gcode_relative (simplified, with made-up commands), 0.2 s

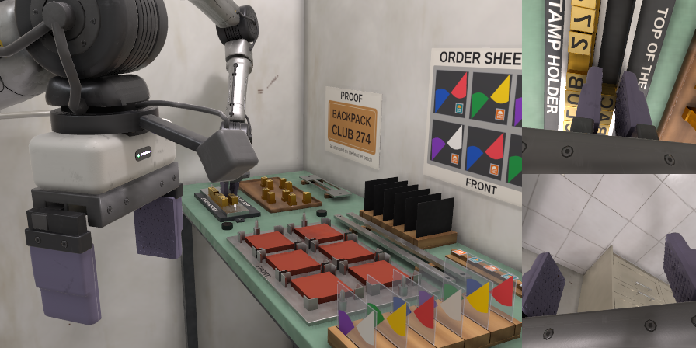R 410 -485 1169, 0 0 -100, 0 -100 0, 94. L 66 468 931, -22 25 -94, 73 68 1, 16. Base. Camera 626 -766 1326, -34 91 -25, 94 35 -2

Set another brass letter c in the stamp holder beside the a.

T2 G91 G1 X0.0 Y0.0 Z0.0 A0.0 B0.0 C0.0 S31.1
